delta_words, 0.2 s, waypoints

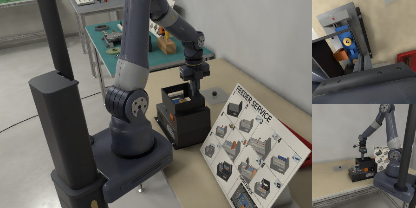R 104 613 1188, 1 100 0, 95 -1 31, 5. Base. Camera 1629, -5 48 88, 100 10 0

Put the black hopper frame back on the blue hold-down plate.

R left 1 down 1 tipaway 0 close 4 B500500500
